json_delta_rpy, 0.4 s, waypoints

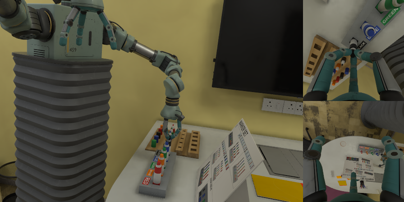R 377 -242 517, 0 0 -100, 0 100 0, 142, tips 0 -82 147, 71 41 147, -71 41 147. L 452 223 127, -1 5 -100, -7 -100 -5, 8, tips 0 10 146, 11 -7 146, -11 -6 146. Base. Camera 957 -818 534, -50 84 -21, 85 52 9

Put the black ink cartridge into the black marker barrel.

{"right": {"position": {"x": 0.2, "y": -0.3, "z": -0.1}, "rotation": {"roll": 0.0, "pitch": -0.1, "yaw": 0.0}}, "left": {"position": {"x": -0.4, "y": -0.3, "z": -3.9}, "rotation": {"roll": -0.3, "pitch": -0.2, "yaw": 0.0}, "grip": 0.00, "thumb": {"thumb_x": 0.0, "thumb_y": -4.0, "thumb_z": -2.0}, "index": {"index_x": -7.0, "index_y": 4.0, "index_z": -3.0}, "middle": {"middle_x": 7.0, "middle_y": 3.0, "middle_z": -4.0}}, "base": {"forward": -0.2, "left": 0.1, "turn_left": 0.0}}
